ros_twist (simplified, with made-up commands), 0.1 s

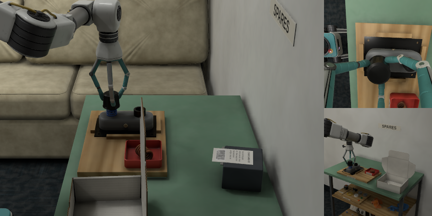R 539 -17 123, 0 0 -100, 85 -53 0, 47, tips 0 -28 197, 29 8 198, -21 23 198. Base. Camera 556 -1605 862, 9 90 -44, 100 -9 1

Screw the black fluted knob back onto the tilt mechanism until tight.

twist: {linear: {x: 0.000, y: 0.004, z: 0.000}, angular: {x: 0.00, y: 0.00, z: 0.05}}
gripper: {position: 0.046}
thumb: {thumb_x: 0.000, thumb_y: -0.104, thumb_z: 0.020}
index: {index_x: 0.164, index_y: 0.032, index_z: 0.031}
middle: {middle_x: -0.104, middle_y: 0.132, middle_z: 0.031}
cmd_vel: {linear: {x: 0.000, y: 0.000}, angular: {z: 0.00}}
